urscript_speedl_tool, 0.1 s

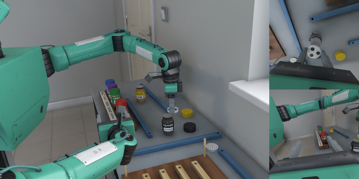R -117 439 832, -21 1 98, 98 1 21, 84. L 115 511 1004, 1 100 0, 15 0 99, 45. Base. Camera 639, -3 38 92, 100 9 0

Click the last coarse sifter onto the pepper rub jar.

speedl(in_tool([0.000, 0.000, 0.000, 0.00, 0.00, 0.00]), a=5) # right
rq_move(60) # right
speedl(in_tool([0.001, 0.005, 0.001, -0.03, 0.02, -0.02]), a=5) # left
rq_move(173) # left
set_base([0.000, 0.000, 0.00])
